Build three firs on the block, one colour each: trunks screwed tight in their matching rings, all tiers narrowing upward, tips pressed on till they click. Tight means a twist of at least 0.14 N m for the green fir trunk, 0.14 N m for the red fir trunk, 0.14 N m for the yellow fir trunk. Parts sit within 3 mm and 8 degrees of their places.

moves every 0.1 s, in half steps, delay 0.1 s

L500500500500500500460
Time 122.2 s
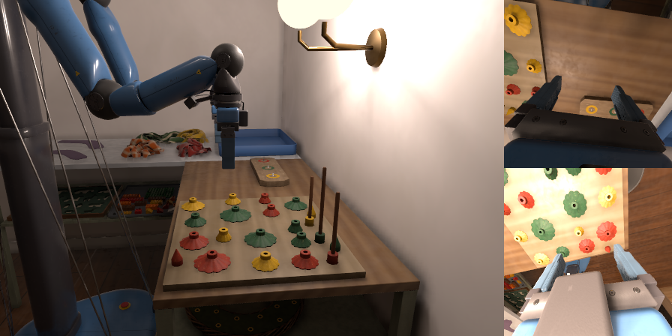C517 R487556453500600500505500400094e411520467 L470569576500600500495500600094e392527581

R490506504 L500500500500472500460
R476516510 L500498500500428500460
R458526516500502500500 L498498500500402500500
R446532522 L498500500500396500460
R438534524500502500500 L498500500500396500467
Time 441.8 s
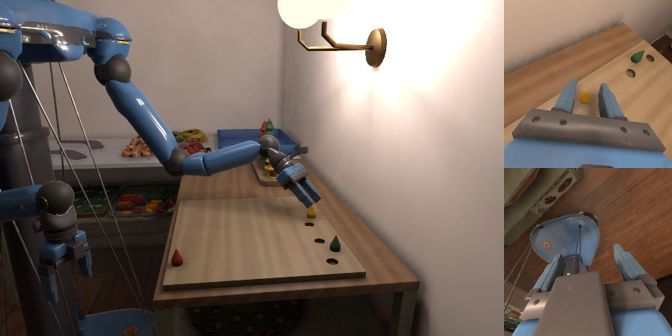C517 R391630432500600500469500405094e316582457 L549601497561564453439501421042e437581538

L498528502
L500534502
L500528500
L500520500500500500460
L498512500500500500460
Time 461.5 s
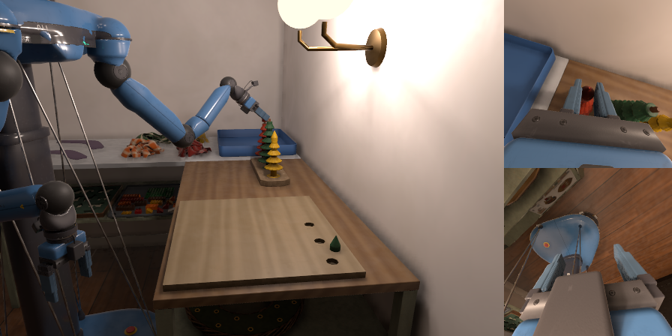C517 R390630432500600500469500405094e316582457 L518560653574564519525500403025e431569594

L500502500500500500500
hold
L500504500
L500510500
L500516500
L500522500
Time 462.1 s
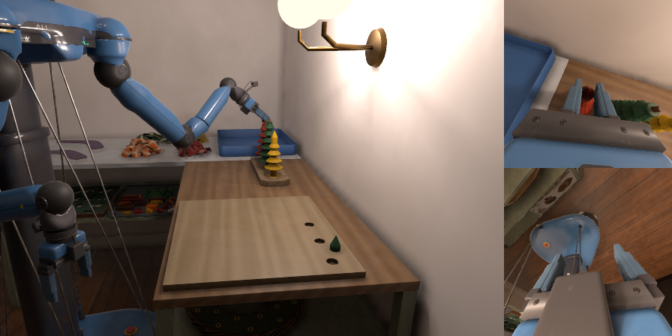C517 R390630432500600500469500405094e316582457 L518561653575564519525500403025e430570594

L500526500
L502522500
hold
hold
L502508500
L502504500
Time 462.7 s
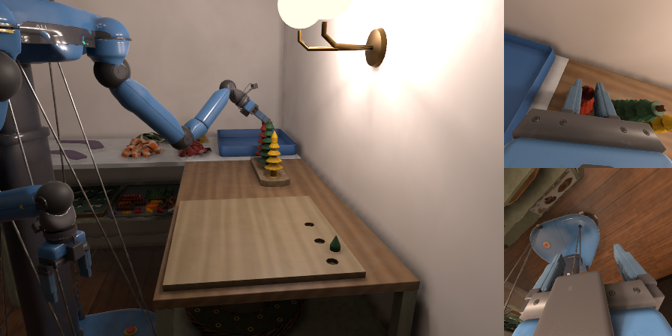C517 R390630432500600500469500405094e316582457 L518562653575564519525500403025e430570593

L502500500
L500496500
L500494500
hold
hold
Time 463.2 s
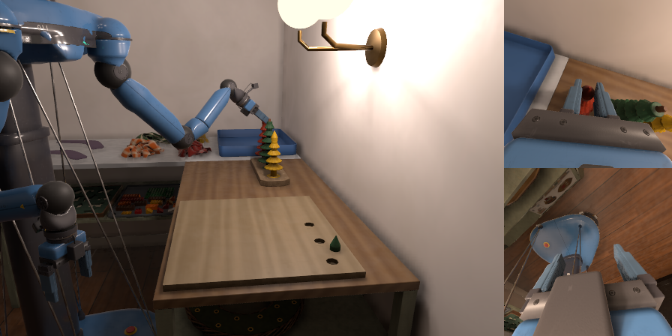C517 R391630432500600500469500405094e316582457 L518562653574565519525500403025e430570594

L500494500502500498517
hold
hold
hold
hold
hold
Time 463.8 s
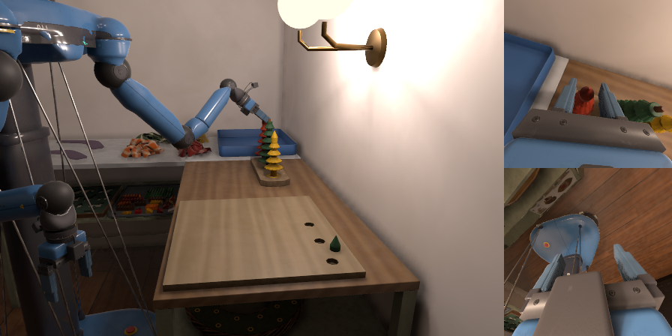C517 R391630432500600500469500405094e316582457 L518562653574564519525500403042e430570594

L498500500
L486494496
L472486490
L462482484
L460484472
L470494442498504500500
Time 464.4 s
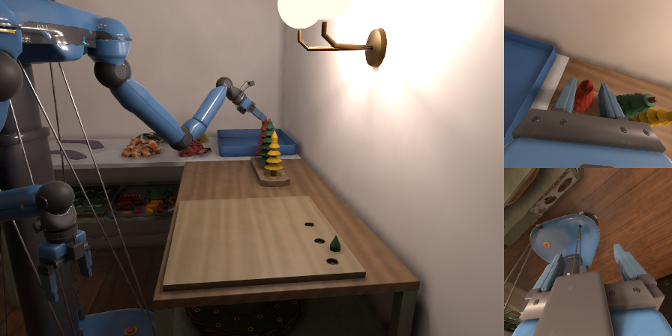C517 R391630432500600500469500405094e316582457 L512559650574564520525500403042e427573592

L486506414498508500500
L498514396500510502500
L504516388500512502500
L508516386500514500500
L510516386500514500500
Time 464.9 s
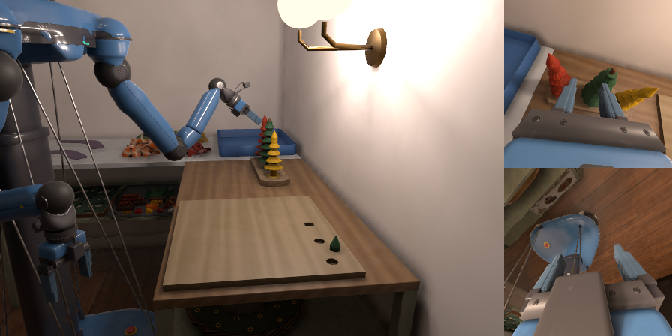C517 R391630432500600500469500405094e316582457 L509561625575564513517500401042e424582579

L512514388498514500500
L514512388498514500500
L516512388500516500500
L520512388500518500500
L522512390500518500500
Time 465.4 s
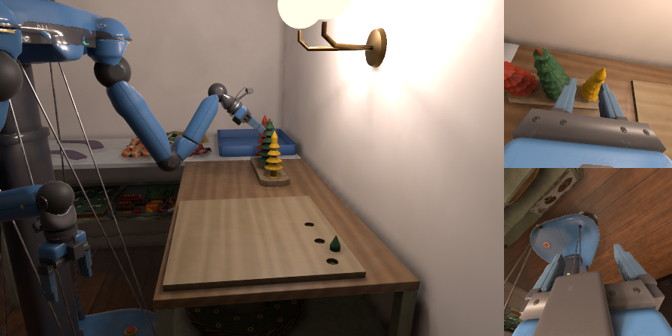C517 R391630432500600500469500405094e316582457 L513565594577564503504500400042e422587565

L526512390500518500500
L528516392498518500500
L530518394498518500500
L532520394500518500500
L534520394500520500500
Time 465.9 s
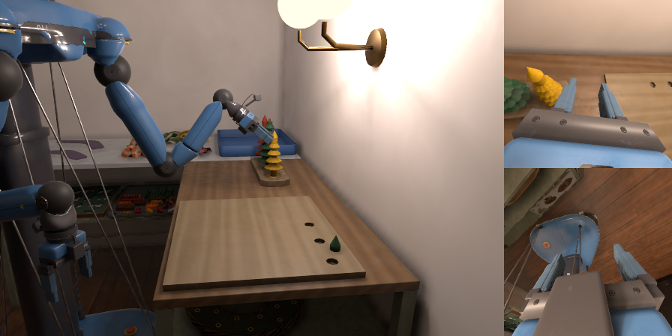C517 R391630432500600500469500405094e316582457 L521569564576564490487500401042e422588555

L536522396500520500500
L538524398500518500500
L538524398498518500500
L536524396498518500500
L534524398500516498500
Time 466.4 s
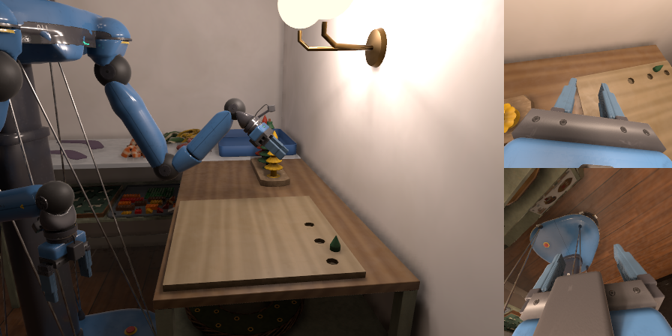C517 R391630432500600500469500405094e316582457 L531576535573565477470500405042e426587546

L534524398500516498500
L534524396500516500500
L534524396498516500500
L532524396498514500500
L530524398500514500500
